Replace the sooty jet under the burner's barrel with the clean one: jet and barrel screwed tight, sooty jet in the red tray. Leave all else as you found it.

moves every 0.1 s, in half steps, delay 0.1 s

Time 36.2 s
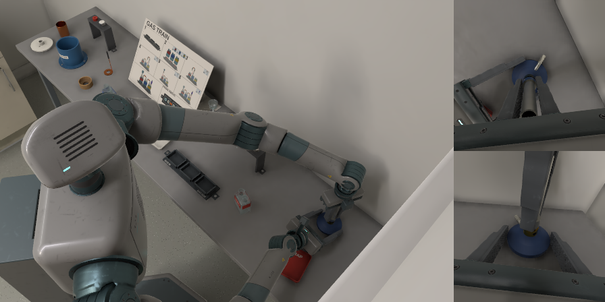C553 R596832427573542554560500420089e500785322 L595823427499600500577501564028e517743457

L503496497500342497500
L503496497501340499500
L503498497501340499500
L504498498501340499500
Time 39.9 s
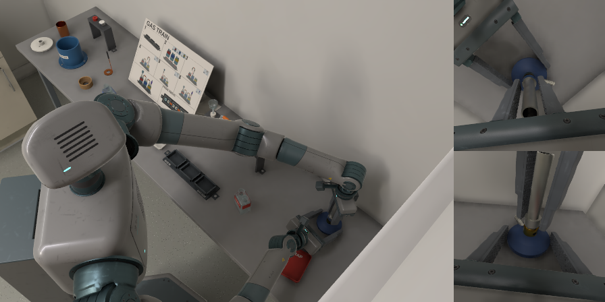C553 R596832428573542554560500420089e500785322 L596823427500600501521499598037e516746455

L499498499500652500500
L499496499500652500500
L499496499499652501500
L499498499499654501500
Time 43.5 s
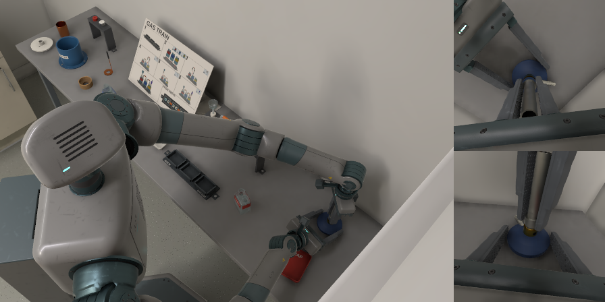C553 R597832427573542554560500420089e500785322 L595823426499600500474500596028e515748454

L503498503503340497500
L503498503501340499500
L502498504501340499500e496520469
L502498504503342500500
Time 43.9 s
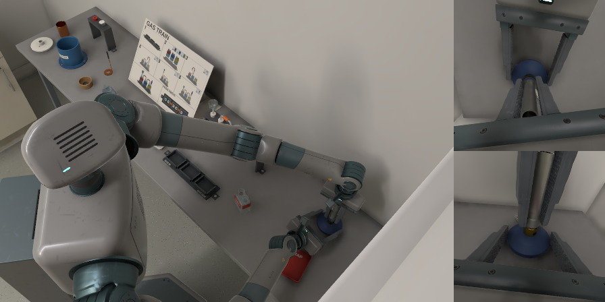C553 R597832427573542554560500420089e500785323 L595823426500600499408500540028e514751451

L500498503503342500500
L500498503503342500500
L497496503501372499500
L497492503501418499500
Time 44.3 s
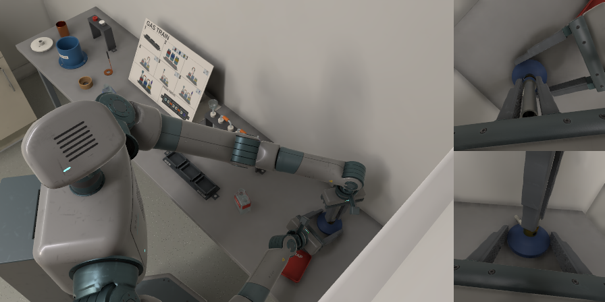C553 R596832428573542554560500420089e500785323 L596823426499600500410499455028e512754446

hold
hold
L499494501
hold
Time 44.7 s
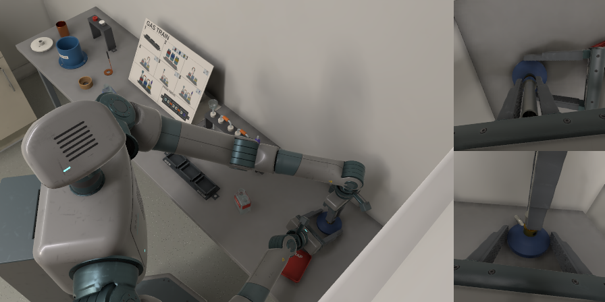C553 R596832428573542554560500420089e500785322 L596822427500600500424500434028e512755446

hold
L497474497500516500500e511482515
L496450499500534500500e514470529
L494414503501560499500e518454552
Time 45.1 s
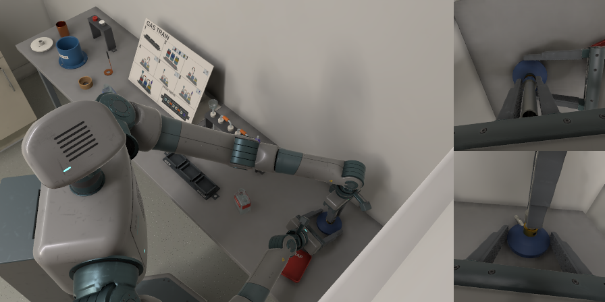C553 R596832428573542554560500420089e500785322 L596819427500600500420500440028e513754448

L489388506501580499500e516440569
L471376523501596499500
L449380540501604499500
L422408564501610499500
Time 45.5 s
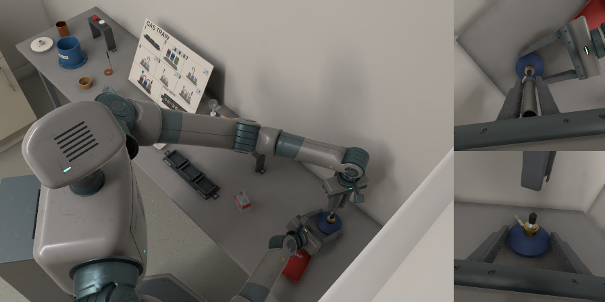C553 R596832428573542554560500420089e500785322 L593802430502600501401503484028e513746462

L405444581501612499500e441470641
L396498587501612501500e427478636
L400544582503612503500
L418588563503612506500
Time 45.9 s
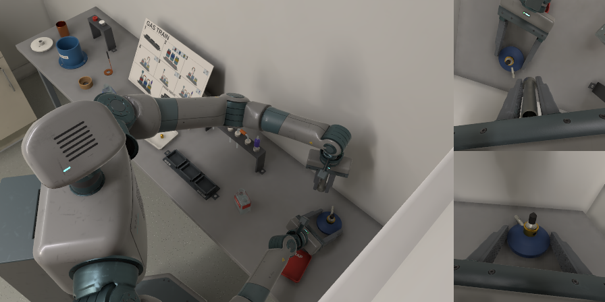C553 R596832428573542554560500420089e500785322 L578798443504600501410503544028e502743484

L438616547503612506500
L460634529502610507500
L475636518502606504500
L483624509500594503500
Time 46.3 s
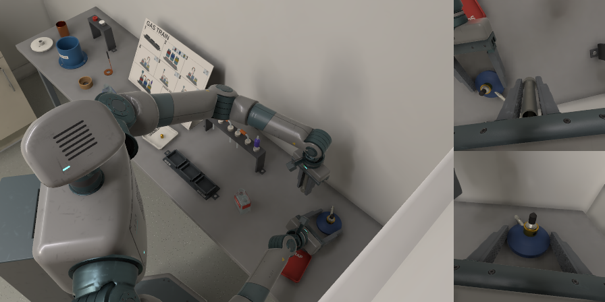C553 R596832428573542554560500420089e500785322 L570818449500600500452500588028e495746489

L492602503500580500500
L494574500500558500500
L497550497500540500500
L499528499500524500500
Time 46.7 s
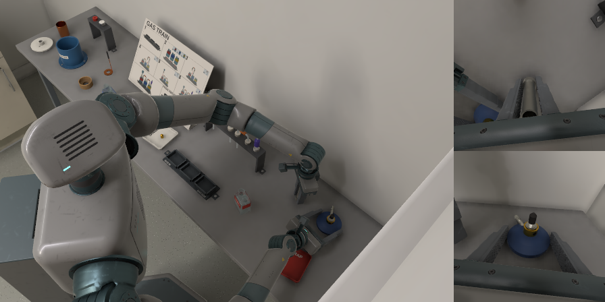C553 R596832428573542554560500420089e500785322 L569833450500600500488500599028e494749487

hold
L499502499
hold
hold
L499498499501500499514
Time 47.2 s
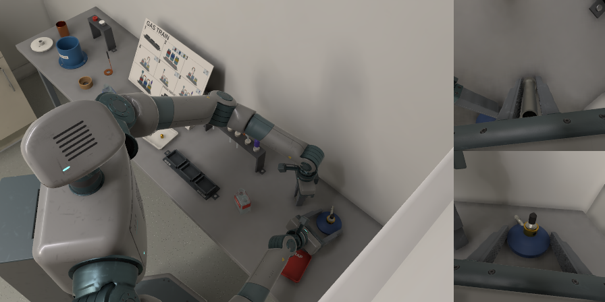C553 R596832428573542554560500420089e500785322 L569834450500600500493500600028e494750487

hold
hold
hold
L499496499500502500500
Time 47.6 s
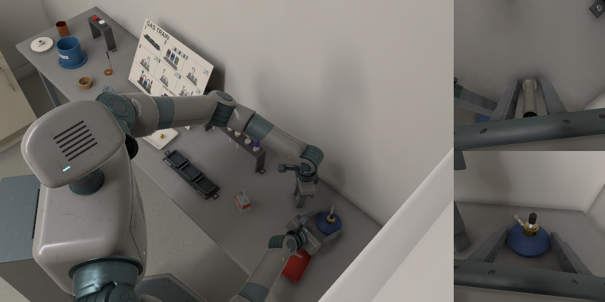C553 R596832428573542554560500420089e500785322 L569834450500600500494500600042e494750487

L499482499500516500500
L499464499500536500500
L500438497500564500500
L498418496500586500500
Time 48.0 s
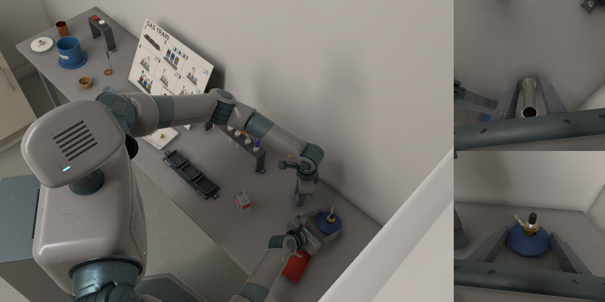C553 R596832428573542554560500420089e500785322 L569830450500600500510500599042e494747489

L498400496501606501500
L497390497500618503500
L501386496500624503500
L508390491500626500494
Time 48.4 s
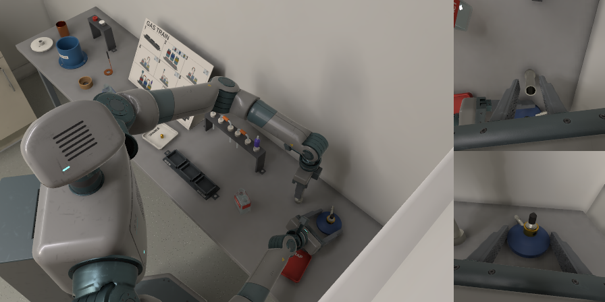C553 R596832428573542554560500420089e500785322 L570811450500600501572499569042e497736494

L530414470501626499500
L553444451503626497496
L572476433503626497500
L582500426503626497496
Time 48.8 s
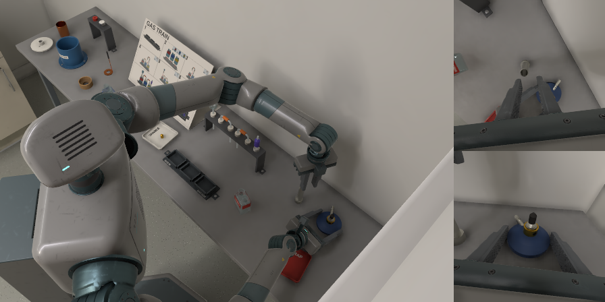C553 R596832428573542554560500420089e500785322 L578803442502600500600498506028e504728490

L583516424503626500500
L579526426504626501500
L571538432503622503500
L561544442503612503500
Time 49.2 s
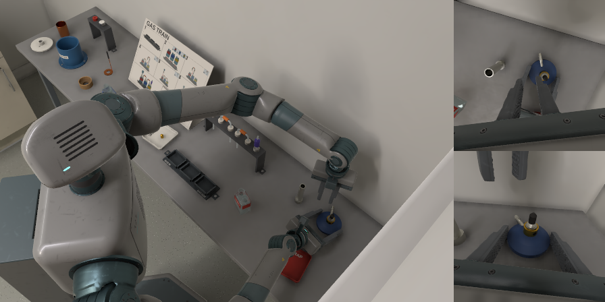C553 R596832428573542554560500420089e500785322 L591808431501600500580499441028e516727475

L542546460500592503500
L524542476501570501500
L511528488500542500500
hold
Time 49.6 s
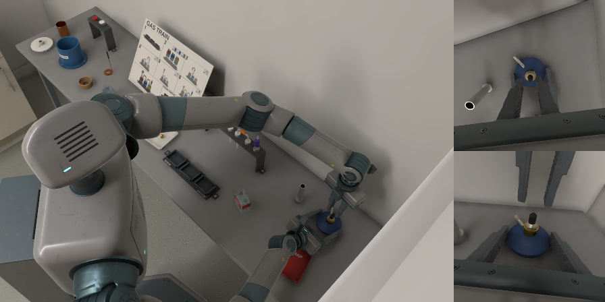C553 R596832428573542554560500420089e500785322 L595814427500600501554501416028e521728464

L500504497
hold
L496498499500502500500
hold
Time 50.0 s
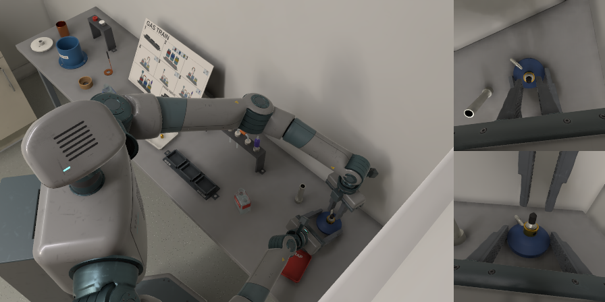C553 R596832428573542554560500420089e500785322 L596815427500600500552500414028e521728463

hold
L499498499
hold
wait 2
L496508499500510500500
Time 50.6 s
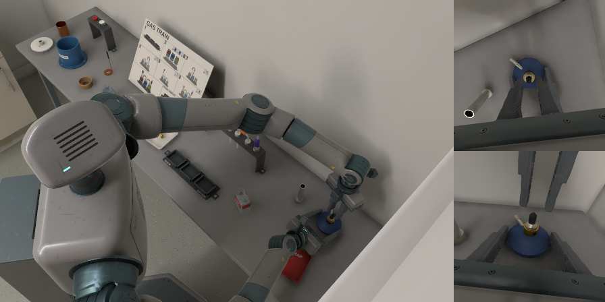C553 R596832428573542554560500420089e500785322 L596815427500600500551500414028e521728463

L496520499500522500500
L496530499500532500500
L497534497500536500496
L497530497500532500500
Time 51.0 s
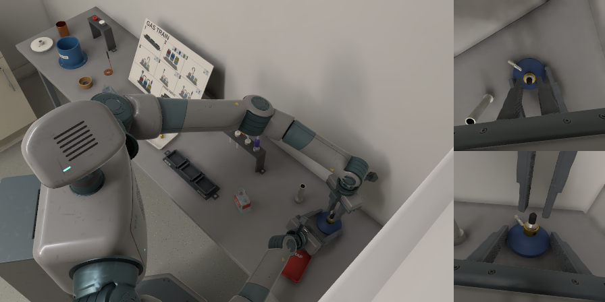C553 R596832428573542554560500420089e500785322 L595820427500600500536500407024e521730462

L496524499501524499500
L497514500501516499500
hold
hold
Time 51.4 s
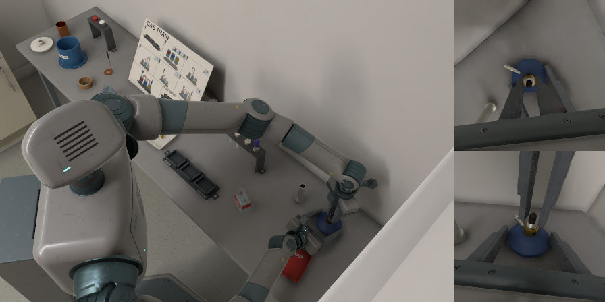C553 R596832428573542554560500420089e500785322 L595822427500600501528500404024e520732461

hold
hold
L497498497500500500476
hold
hold
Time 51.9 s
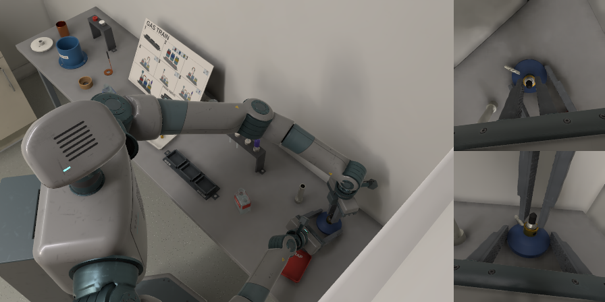C553 R596832428573542554560500420089e500785322 L595823427500600501527501404012e520732461

hold
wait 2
L497496497500454500500
L497496497500406500500
L497496497500370500500
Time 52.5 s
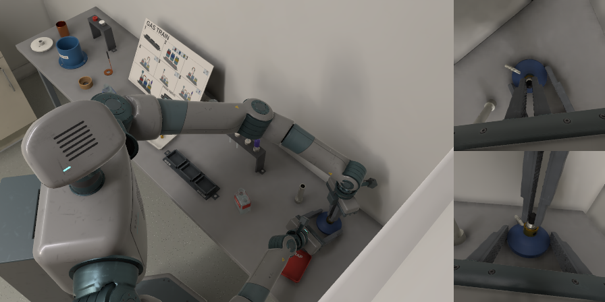C553 R596832428573542554560500420089e500785322 L595823427500600501553501415012e520732461

L497496497499356499500
L498496496499352499500e497520489
L498496496499350499500
L498496496500350500500
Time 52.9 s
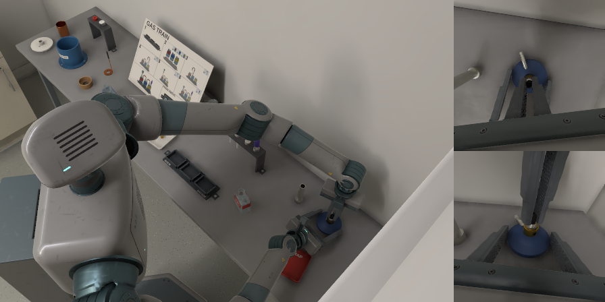C553 R596832428573542554560500420089e500785322 L595823427500600500598500481012e519734461

L500496494499350499500
L501496496501350499500
L501496496500350497500
L501496496500350497500
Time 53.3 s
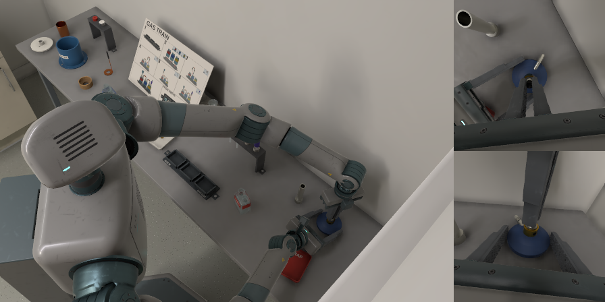C553 R596832427573542554560500420089e500785322 L595823427499600501581500559012e519737460

L501496496500348497500
L503496497500348497500
L503496497501350499500
L501496499501350499500e496520483
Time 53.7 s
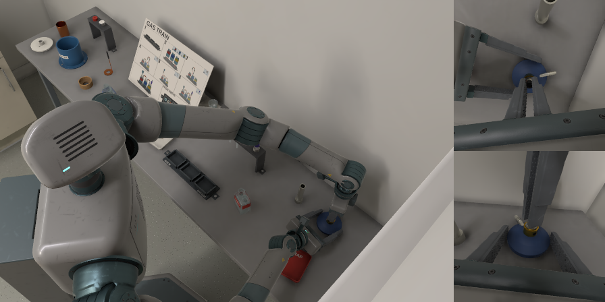C553 R596832427573542554560500420089e500785322 L595822427499600500520500598012e518739459

L501496499501350499500
L503498500501348499500
L503496500501348499500
L501498501501350499500
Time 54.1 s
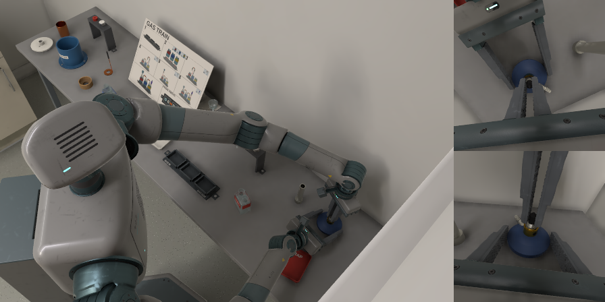C553 R596832427573542554560500420089e500785322 L595822426499600500441500581012e517742457

L501498501501350499500
L500498503501350499500
L500496503501348499500
L500498503501348499500e495522476
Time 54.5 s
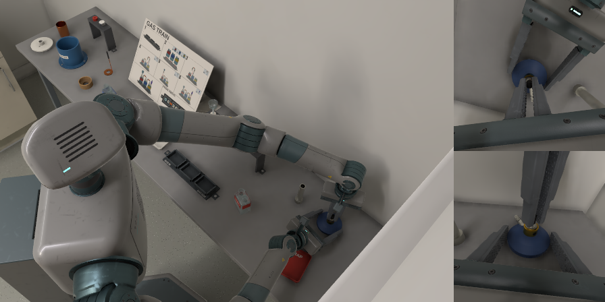C553 R596832428573542554560500420089e500785322 L595822426500600499400500501012e516745456

L499498501503356500500
L499498501503396500500
hold
L499498501500476500500
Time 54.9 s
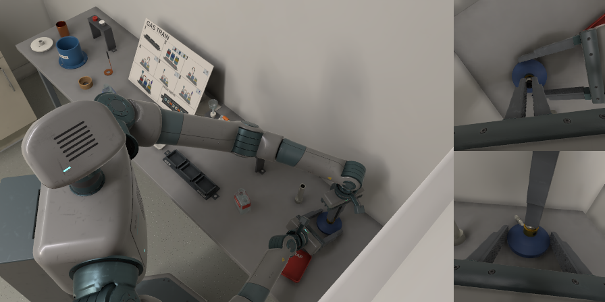C553 R596832428573542554560500420089e500785322 L595822426500600500414500449012e515748454

hold
hold
hold
L499498501501500499510
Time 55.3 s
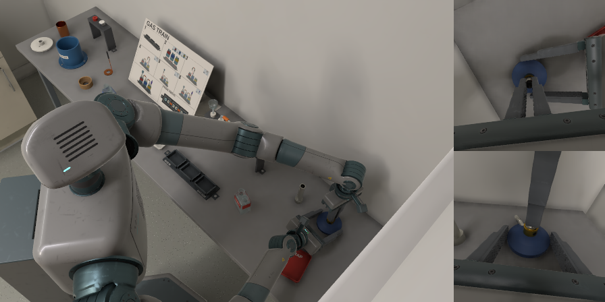C553 R596832428573542554560500420089e500785322 L595822426500600500415500447012e515748454

L499498501501500499509
hold
hold
L496496499500526500500
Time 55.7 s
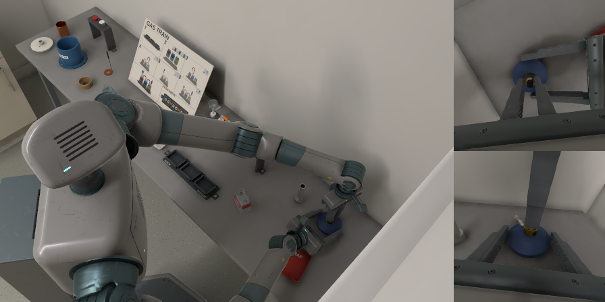C553 R596832428573542554560500420089e500785322 L595822427500600500415500447021e514748454

L496496499500572500500
L497496497500616500500
L499498499500642500500
L499496499500652500500
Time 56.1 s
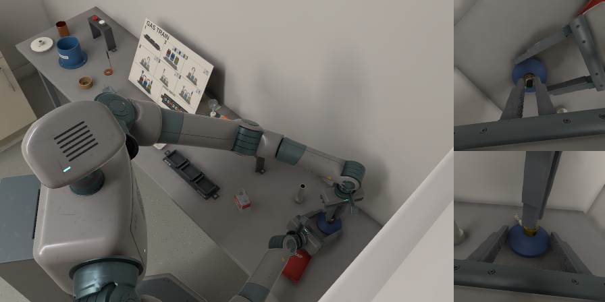C553 R596832428573542554560500420089e500785322 L595822427500600500400500506021e515746456

L497498500501654501500
L499496499500656500500
L497496500500656500500
L497498500500656500500
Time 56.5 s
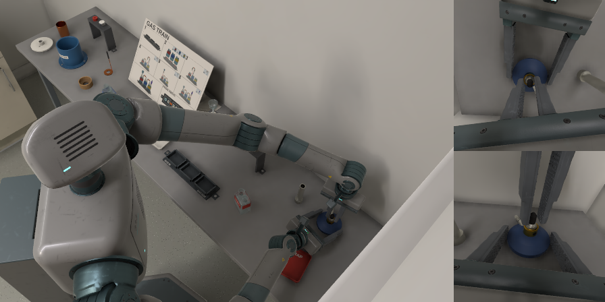C553 R596832428573542554560500420089e500785322 L595822427500600500440500580021e517742458

L497498500500656500500
L497498497500656500500
L497498497500656500500e511486497
L497496497500656500500
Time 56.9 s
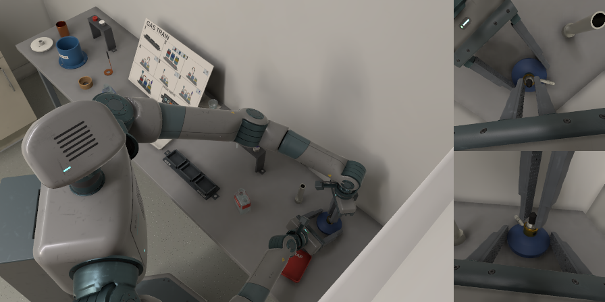C553 R596832428573542554560500420089e500785322 L595822427500600500522500597021e518739459

L497496497499656501500
L497496500501656501500
L497496500501656501500
L499498499500656500500
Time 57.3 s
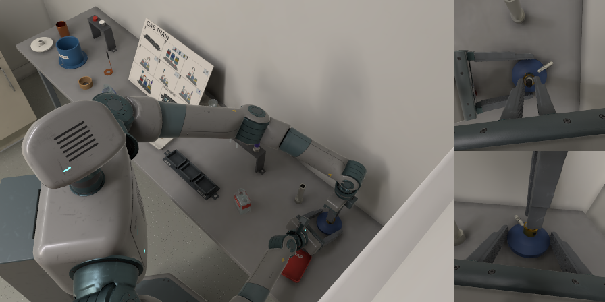C553 R596832428573542554560500420089e500785322 L595822427500600501583500555021e519736460

L497498497499656501500
L497498500499656501500
L497496500500656500500
L499498499500656500500
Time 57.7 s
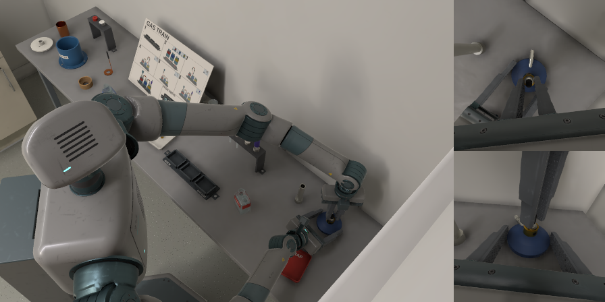C553 R596832428573542554560500420089e500785322 L595822427500600500592500461021e520734461

L499498499500658500500
L499498499500642500500
L499496499500618500500
L497496500500582500479
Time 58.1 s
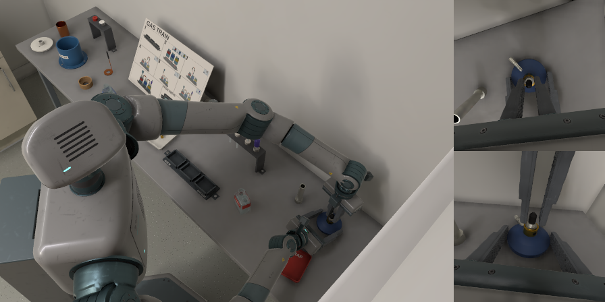C553 R596832428573542554560500420089e500785322 L595822427500600500546500411021e520732461

hold
L496498499
hold
L497498497500478500500e501510487
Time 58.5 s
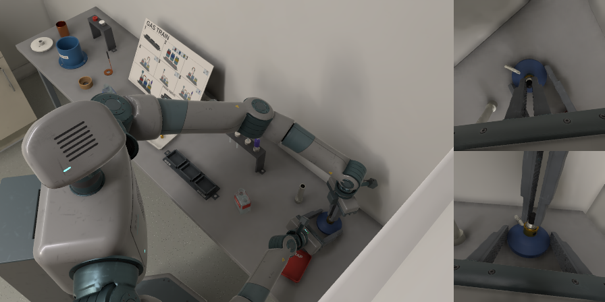C553 R596832428573542554560500420089e500785322 L595822427500600500528500404012e521731461

L497498497500432500500
L497498497500390500500
L497498497500366500500
L497498497500356500500
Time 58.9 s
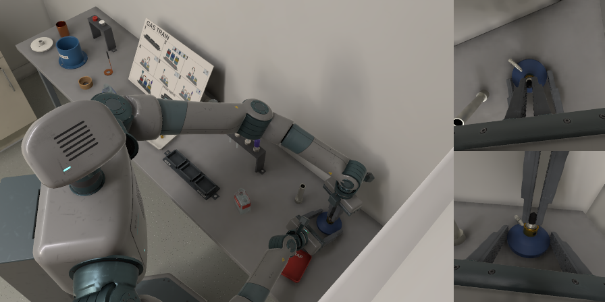C553 R596832428573542554560500420089e500785322 L595822427500600500576500435012e520733461

L497498497500352500500
L498498496500350500500
L498498496500350500500
L498498496501352499500
